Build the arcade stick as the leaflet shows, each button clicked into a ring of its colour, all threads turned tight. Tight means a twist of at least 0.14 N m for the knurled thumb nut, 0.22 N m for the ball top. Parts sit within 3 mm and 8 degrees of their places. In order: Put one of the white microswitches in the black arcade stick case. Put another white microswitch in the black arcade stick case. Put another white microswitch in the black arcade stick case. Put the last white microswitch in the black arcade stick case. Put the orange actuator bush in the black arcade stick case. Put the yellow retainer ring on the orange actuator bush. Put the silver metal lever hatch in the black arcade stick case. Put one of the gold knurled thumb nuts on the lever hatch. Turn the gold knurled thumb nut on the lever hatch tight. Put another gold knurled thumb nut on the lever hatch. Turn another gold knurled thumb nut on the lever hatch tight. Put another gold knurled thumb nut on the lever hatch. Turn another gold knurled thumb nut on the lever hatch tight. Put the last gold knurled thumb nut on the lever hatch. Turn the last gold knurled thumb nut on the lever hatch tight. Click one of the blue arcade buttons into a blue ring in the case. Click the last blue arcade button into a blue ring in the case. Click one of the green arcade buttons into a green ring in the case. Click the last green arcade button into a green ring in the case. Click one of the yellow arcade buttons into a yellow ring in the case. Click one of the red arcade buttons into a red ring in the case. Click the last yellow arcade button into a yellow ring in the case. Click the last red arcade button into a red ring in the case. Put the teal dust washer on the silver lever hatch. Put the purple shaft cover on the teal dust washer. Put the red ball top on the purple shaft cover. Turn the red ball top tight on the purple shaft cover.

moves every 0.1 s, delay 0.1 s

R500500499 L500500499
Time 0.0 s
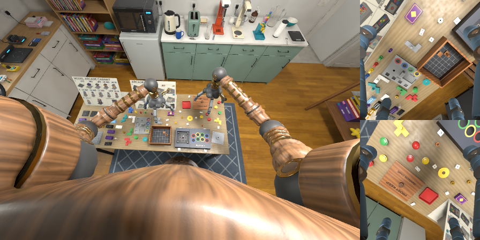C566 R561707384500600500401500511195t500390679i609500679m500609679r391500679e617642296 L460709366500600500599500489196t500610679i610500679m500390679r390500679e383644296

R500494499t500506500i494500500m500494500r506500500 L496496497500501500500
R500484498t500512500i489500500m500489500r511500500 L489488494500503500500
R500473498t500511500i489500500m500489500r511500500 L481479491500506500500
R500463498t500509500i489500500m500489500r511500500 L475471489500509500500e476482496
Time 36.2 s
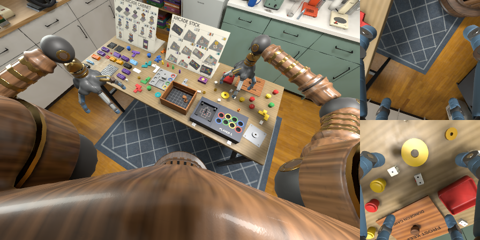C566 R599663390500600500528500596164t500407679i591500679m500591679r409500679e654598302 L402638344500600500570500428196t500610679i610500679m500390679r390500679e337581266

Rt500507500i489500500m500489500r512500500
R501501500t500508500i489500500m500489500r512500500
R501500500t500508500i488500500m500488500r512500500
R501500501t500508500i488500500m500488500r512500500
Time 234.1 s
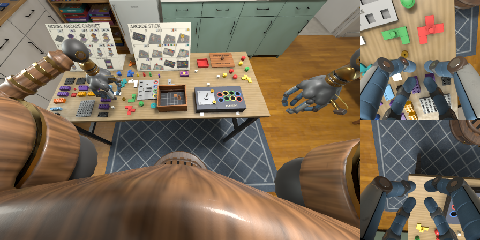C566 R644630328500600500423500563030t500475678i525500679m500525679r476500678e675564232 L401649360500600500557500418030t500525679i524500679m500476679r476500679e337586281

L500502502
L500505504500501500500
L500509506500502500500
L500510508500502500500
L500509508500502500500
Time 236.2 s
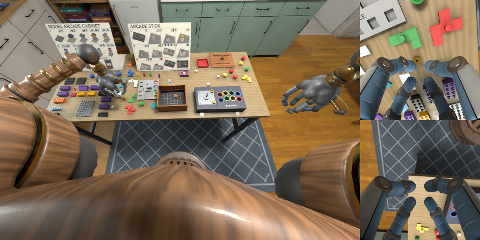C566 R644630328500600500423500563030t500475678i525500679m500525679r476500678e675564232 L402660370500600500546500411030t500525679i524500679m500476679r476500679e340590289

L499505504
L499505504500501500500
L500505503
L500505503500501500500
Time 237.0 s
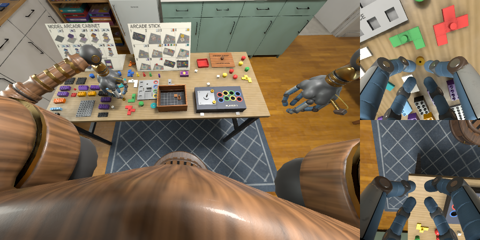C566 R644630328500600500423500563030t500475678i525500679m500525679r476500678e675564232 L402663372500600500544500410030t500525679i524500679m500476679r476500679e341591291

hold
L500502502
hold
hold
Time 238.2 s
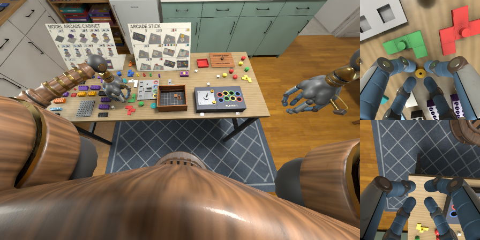C566 R644630328500600500423500563030t500475678i525500679m500525679r476500678e675564232 L403675372500600500548500412030t500525679i524500679m500476679r476500679e343598290

hold
Lt500494500i495500500m500506500r505500500
Lt500489500i490500500m500511500r510500500
Lt500497498i496500498m500505498r504500498
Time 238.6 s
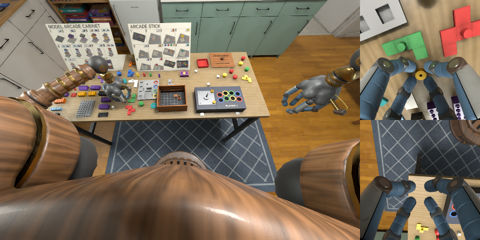C566 R644630328500600500423500563030t500475678i525500679m500525679r476500678e675564232 L403675372500600500548500412021t500520679i521500679m500480679r479500679e343598290

Lt500494497i490500496m500510496r510500496
Lt500495496i492500495m500509494r509500495
Li493500497m500508496r508500496
hold
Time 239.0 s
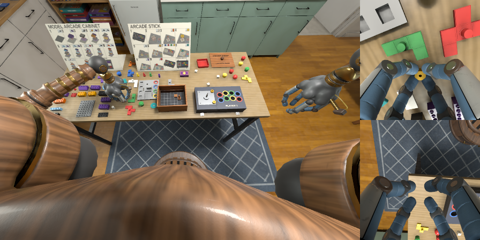C566 R644630328500600500423500563030t500475678i525500679m500525679r476500678e675564232 L403676372500600500548500412016t500518678i517500678m500482678r482500678e343598290

hold
L499490501
L499478501r507500497
L501467502
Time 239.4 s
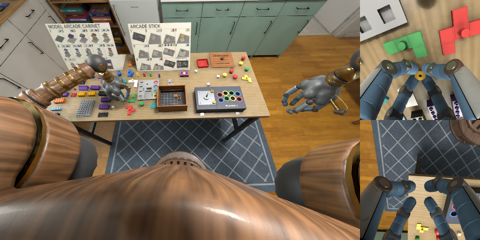C566 R644630328500600500423500563030t500475678i525500679m500525679r476500678e675564232 L403672371500600500548500412016t500518678i517500678m500482678r482500678e343598290

L506464502e494479502
L520470503499497500500e499484512
L536481503499494500500e506493522
L550491504499492499500e512502529
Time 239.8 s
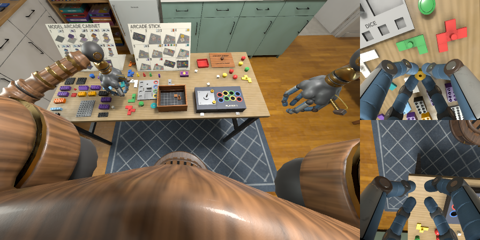C566 R644630328500600500423500563030t500475678i525500679m500525679r476500678e675564233 L409658372500600500550500414016t500518678i517500678m500482678r482500678e342591294

L557497505499491499500e518505536
L562500505499491500500e524507542
L564500504499491500500e528509543
L565500504499490499500e532510542
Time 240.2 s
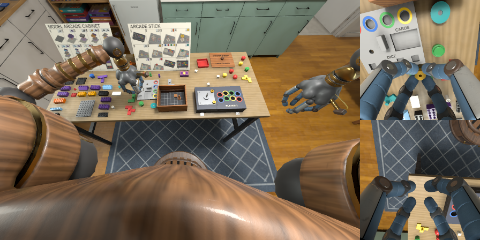C566 R644630328500600500423500563030t500475678i525500679m500525679r476500678e675563232 L439655373500600499563499422016t500518678i517500678m500482678r482500678e354594316

L564499505500490499500e534508541
L564499505500491499500e538507541
L564500504499491499500e542507540
L564500504499490499500e545505538
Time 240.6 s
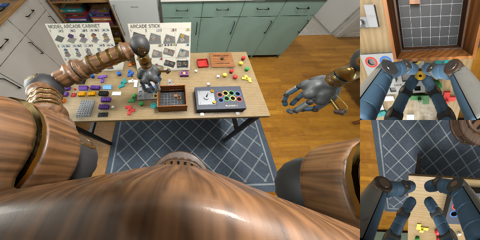C566 R644630328500600500423500563030t500475678i525500679m500525679r476500678e675563232 L464654375501600498572498431016t500518678i517500678m500482678r482500678e367597331

L564499505500490499500e548504535
L564499505500491499500e551503533
L564499504500491499500e552501530
L564499504500491499500i495500498m499507497r508500496e554500527
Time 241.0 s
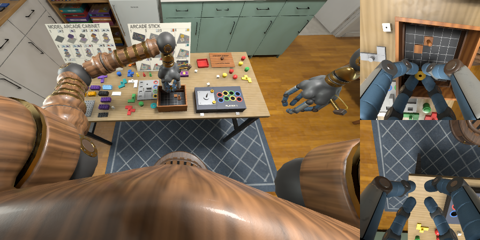C566 R643630328500600500423500563030t500475678i525500679m500525679r476500678e675563232 L496653376501600497583497444016t500518678i517500678m500482678r482500678e396599351

L564499505500491499500e555498524
L561500505500491499500e554497520
L556499505500491498500e550497515
L547499504501492498500e543496511
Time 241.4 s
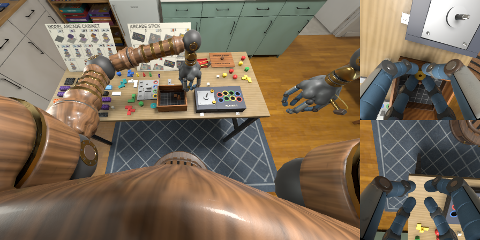C566 R643630328500600500423500563030t500475678i525500679m500525679r476500678e675563232 L522652378502600496590496456016t500518678i518500678m500482679r482500678e420599360

L536501503501494499500e533497507
L522508503500497499500e520501503
L511514503500499499500e509504500
L503511502
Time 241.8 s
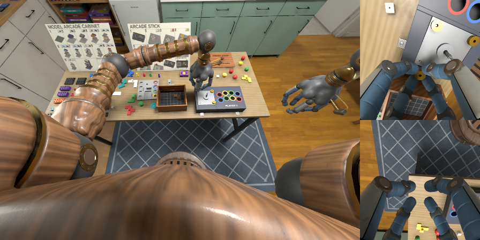C566 R643630328500600500423500563030t500475678i525500679m500525679r476500678e674563232 L534654378503600496592496462016t500518678i518500678m500482679r482500678e430599362

hold
hold
Li494500497m499508496
hold
L499506502
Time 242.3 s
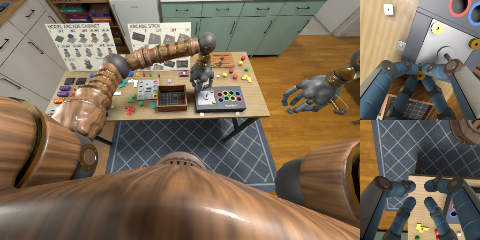C566 R643630328500600500423500563030t500475678i525500679m500525679r476500678e675563232 L534655378503600497592496462016t500518678i518500678m500482678r482500678e430599362

L499513501
L499515501
L499513501
L499510501
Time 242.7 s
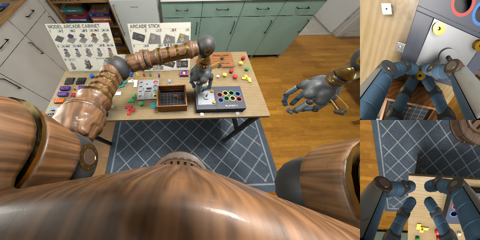C566 R643630328500600500423500563030t500475678i525500679m500525679r476500678e675563232 L534659378503600497592496462016t500518678i518500678m500482678r482500678e430602361

L499509501
L499508501
hold
hold
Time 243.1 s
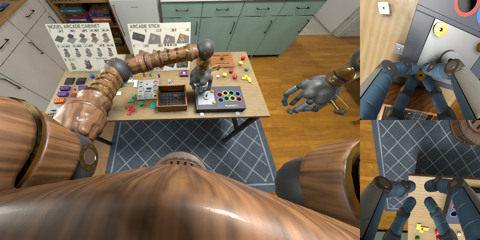C566 R643630328500600500423500563030t500475678i525500679m500525679r476500678e675563232 L534662378503600497592496462016t500519678i517501678m500484678r482501678e430603360

hold
L499503501500506499500t500491496i491500495m499510494r512499493
L499503501501514499500t500490495i490500494m499511493r514499492e499492503
L498503502501528499500i489500494
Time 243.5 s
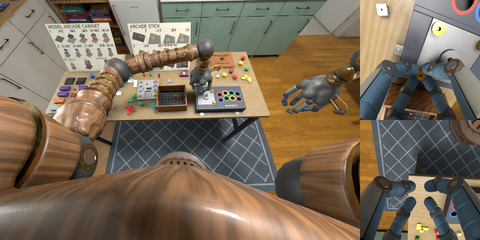C566 R643630328500600500423500563030t500475678i525500679m500525679r476500678e675563232 L534662378504600497588495453015t500519678i517501677m499484677r482501678e430602360

L498503502501541499500m500511494e499486505
L498503502501547499500i490501495
L498503502501549499500e500483506
L498503502501549499500
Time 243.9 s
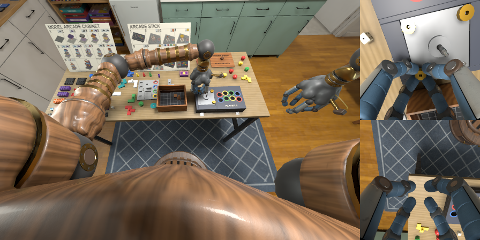C566 R643630328500600500423500563030t500475678i525500679m500525679r476500678e674563232 L534662378503600497540496409015t500519678i517501678m500484677r483501677e429597362

L498503501501548498500e499485505
L498503501501548498500
L498503502502549499500
L498503502502549499500i488501494r512500494e501485504
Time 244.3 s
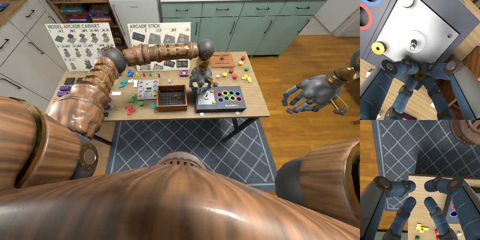C566 R643630328500600500423500563030t500475678i525500679m500525679r476500678e675563232 L534662378503600497469498405015t500518678i518501678m501484677r483501677e429592364

L498503502501549499500
L498503502501549499500e501485504
L498503502501548499500
L498503502502548498500
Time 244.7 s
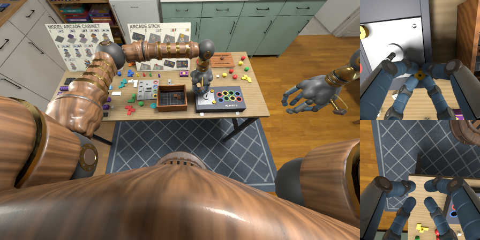C566 R643630328500600500423500563030t500475678i525500679m500525679r476500678e674563232 L534662378503600497414501450015t500518678i518501678m501483678r483501677e429587365

L497503502502549498500e501487503
L497503502501549499500
L498503502501549499500
L498503502502549499500e502487503
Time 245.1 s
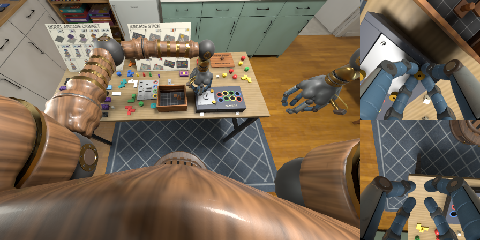C566 R643630328500600500423500563030t500475678i525500679m500525679r476500678e674563232 L534662378503600497402504521015t500517678i518500678m501482678r483500677e429584366

L498503502502548499500
L498503502502548499500
L498503502501549498500e500488502
L498503502501549498500
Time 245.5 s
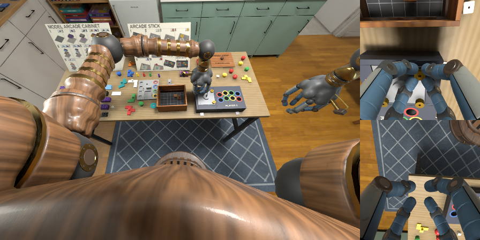C566 R643630328500600500423500563030t500475678i525500679m500525679r476500678e675563232 L534662378503600497441504581015t500517678i517500678m500482678r482500678e429580367

L498503502502548499500
L498503502502548499500e502490502
L498503502501549499500
L498503502501549498500e500492501
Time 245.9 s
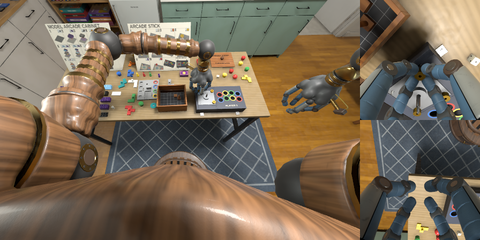C566 R643630328500600500423500563030t500475678i525500679m500525679r476500678e674563232 L534662378503600497509502600015t500517678i517500678m499482678r482500678e430577367

L498503502502549498500
L498503502502549498500e500491501
L499503502501548499500m501513493r514499492
L499503502501548499500e501492501
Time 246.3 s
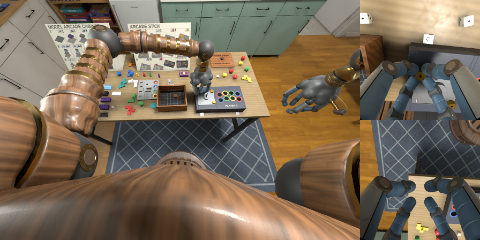C566 R643630328500600500423500563030t500475678i525500679m500525679r476500678e675563232 L534662378503600497573499568015t500517678i516500677m499483678r482501678e430575368

L498503502502544498500
L498503502501527499500
hold
Lm502511494
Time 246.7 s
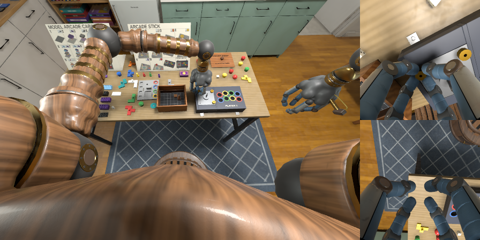C566 R643630328500600500423500563030t500475678i525500679m500525679r476500678e675564232 L534663378503600497595498532015t500518678i516500677m499483677r482501678e430575368

hold
L499502501
hold
hold
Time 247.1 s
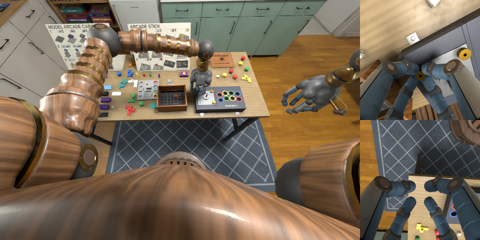C566 R643630328500600500423500563030t500475678i525500679m500525679r476500678e675564232 L534662378503600497595498532015t500518678i516500678m499483677r482501678e430575368

hold
hold
Li490503494r515499492
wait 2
L499502502500499500500t500492496i491502495m501510495r513499493
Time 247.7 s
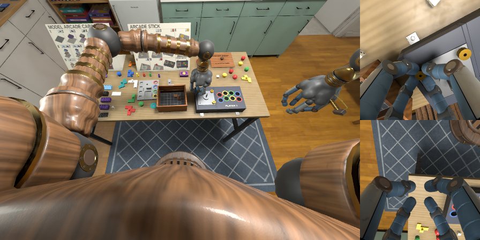C566 R643630328500600500423500563030t500475678i525500679m500525679r476500678e675564232 L534663378503600497595498532015t500518678i517501677m500483677r482501678e430575368

L499503502t500496498i496501498m500504498r506499497
L498503502500498500500t500501500i500499500m499500500r499500500
L498503502500498500500i501500500m500499500
L499504502500498500500t500501500i502500500m500498500r499500500
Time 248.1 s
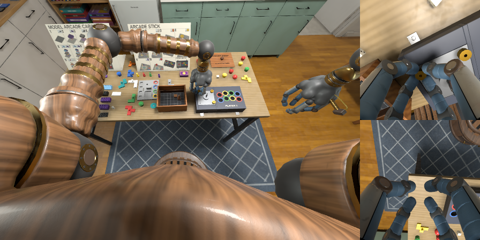C566 R643630328500600500423500563030t500475678i525500679m500525679r476500678e675564232 L534663378503600498594498535018t500520679i518501678m499482678r480501679e430575368

L499502502499497500500t500502500i503500500m500497500r498500500
L499496502499494500500t500504500i504500500m500496500r497500500
L499491502500489500500t500504499i504500500m500496500r496500499
L500492501499476501500
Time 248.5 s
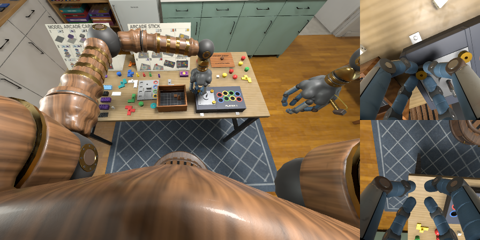C566 R643630328500600500423500563030t500475678i525500679m500525679r476500678e675564232 L534660378504600497590498544025t500523678i521501677m499479678r477501678e429574367

L500498501499462501500t500501500e503495501
L500501501499455501500t500501501i502499501m500498501r499500501
L500501501498454501500i502499501
L500502501498453501500i502499501m500498501r500499501e502502500
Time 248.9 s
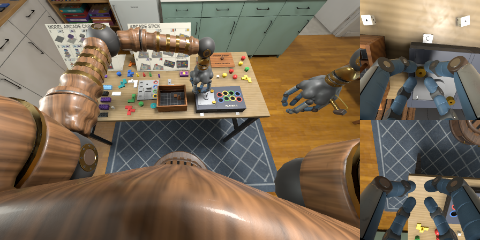C566 R643630328500600500423500563030t500475678i525500679m500525679r476500678e674563232 L534659378504600498554500584028t500525679i523501678m499477678r475501678e429574367

L499502501498452502500r500499500
L499502501498452502500e502501500
L500502501498452502500
L500502501499452501500e501501500
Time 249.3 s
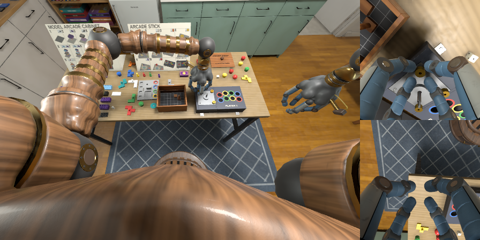C566 R643631328500600500423500563030t500475678i525500679m500525679r476500678e675564232 L534660378503600497476503597030t500525679i524500678m499476679r475500679e429578367

L499502501499452501500
L499501501498452502500e502502500
L499502501498452502500
L500502501498452501500e500505499
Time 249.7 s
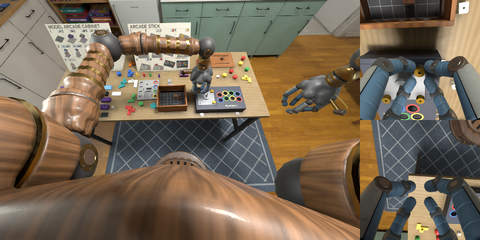C566 R643630328500600500423500563030t500475678i525500679m500525679r476500678e675564232 L534659378502600497417503556030t500525679i524500678m499476679r475500679e429580367

L500502501498452501500
L499501502498452502500e502502500
L499502501498452502500
L499501501499452501500
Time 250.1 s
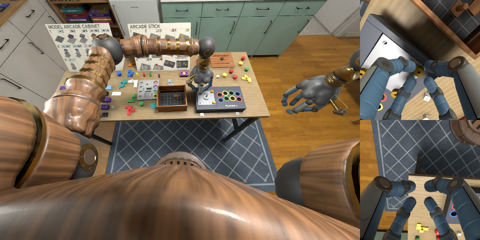C566 R643630328500600500423500563030t500475678i525500679m500525679r476500678e675563232 L534659378502600497400502495030t500525679i524500678m499476679r475500679e429583366

L499502501499451501500e500505499
L499502502498451501500
L500502501498452501500e502505499
L500502501498452502500
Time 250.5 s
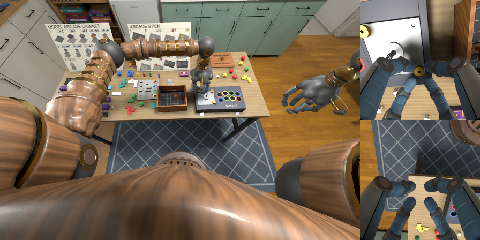C566 R643630328500600500423500563030t500475678i525500679m500525679r476500678e675563232 L534659378503600497429500429030t500525679i524500678m499476679r475500679e429586365

L499501502498452502500
L499502501499452501500e500508498
L499502501499452501500
L499501501498452501500e501507498
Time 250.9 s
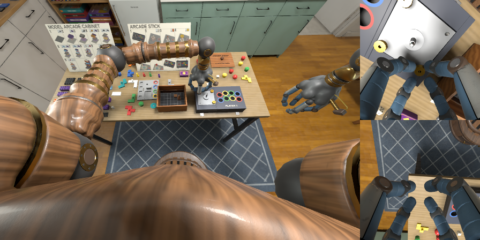C566 R643630328500600500423500563030t500475678i525500679m500525679r476500678e675563232 L534659378503600497504497400030t500525679i524500678m499476679r475500679e429592364

L499502501498452501500
L499502502499452502500e503508498
L500503501499452502500
L500504501498452501500e502512496
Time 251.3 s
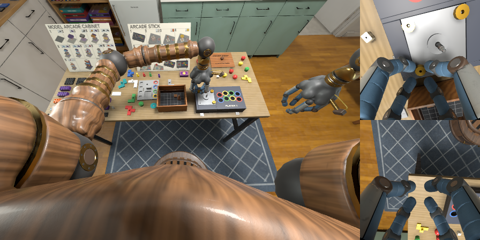C566 R643630328500600500423500563030t500475678i525500679m500525679r476500678e675564232 L534660378503600497570496428030t500525679i524500678m499476679r475500679e429597362

L499506501498454501500t500499500i499500500m501501500r501500500e501512496
L499508502499470501500t500497498i496500498m501504498r504500498e502508497
L499509501500489501500t500498500i499500500m500501500r501500500
L500507501500499500500t500494501i495500501m500506501r506500501
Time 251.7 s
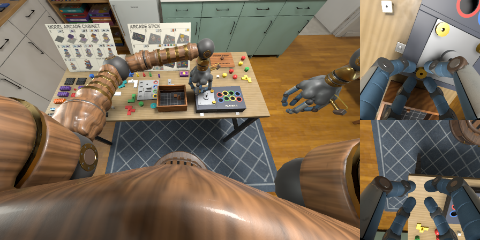C566 R643630328500600500423500563030t500475678i525500679m500525679r476500678e675564232 L534662378504600497594496466027t500523678i523500678m500477678r477500678e430601361

L500504501500502500500t500493501i494500501m500506501r507500501
Lt500498498i496500498m500504498r505500498
Lt500495496i492500495m500507495r508500495
Lt500493494i490500493m500510493r511501492
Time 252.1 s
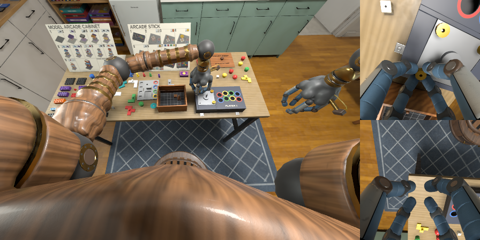C566 R643631328500600500423500563030t500475678i525500679m500525679r476500678e674564232 L534663378503600497594496465018t500520678i518500677m500483677r481500678e430602361

Lt500496497i495500497m500504498r506501496
L499501501500501499500t500495497i495500497m500504498r507501496
L499501501500506499500t500494497i494500496m500505497r508501495
L499501502501512500500i493500496r509501495
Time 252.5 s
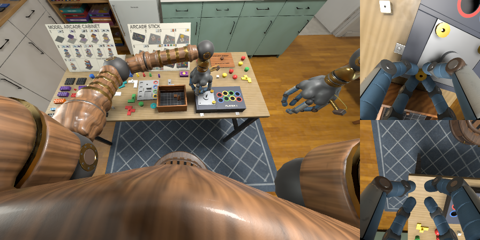C566 R643631328500600500423500563030t500475678i525500679m500525679r476500678e675564232 L534663378504600497593495463017t500520677i517500677m500484676r481500677e430602360

L499501502501526499500e501488505
L499500501501541499500m500506497r510500495
L499500501501547498500t500493496i493501496
L499501501501549498500i492501496e499484505
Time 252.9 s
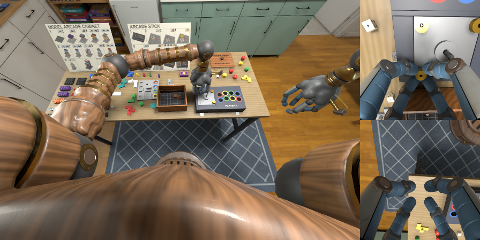C566 R643630328500600500423500563030t500475678i525500679m500525679r476500678e674564232 L534663378503600497560496420016t500520677i517500676m500484676r482501677e429598362

L498501501501549498500
L498500502501549499500e500484505
L498501502502549499500
L498501501502549498500i490502495e501484505
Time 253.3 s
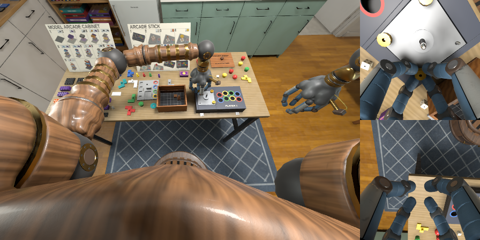C566 R643631328500600500423500563030t500475678i525500679m500525679r476500678e674564232 L534663378503600497490497401016t500519677i518500677m500484676r483501677e429592364

L498501501501548498500
L498501502501548499500
L498501502501549499500e502485504
L498501502501549499500
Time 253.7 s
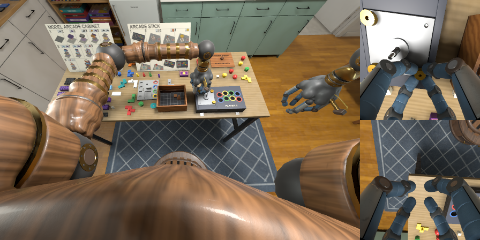C566 R643630328500600500423500563030t500475678i525500679m500525679r476500678e674563232 L534663378503600497426500432016t500519677i518499677m501483676r483500676e429587365

L497501502501549499500i489503494m499507496r507500496
L497501502501549498500e500486503
L498501502502549498500t500495497i489504493m499508495
L498501502502549499500t500496498m499509495
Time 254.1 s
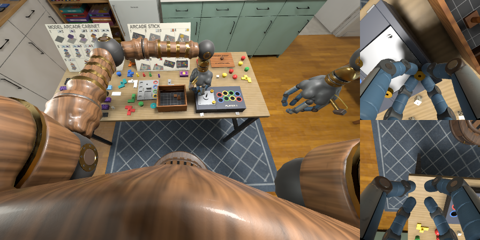C566 R643630328500600500423500563030t500475678i525500679m500525679r476500678e674563232 L534663378503600497400503500016t500518676i518499677m501482677r483499676e429584366

L498501503502548499500e500489502
L498501503501548499500r508501495
L497501503501549498500e499488502
L498501503502549498500
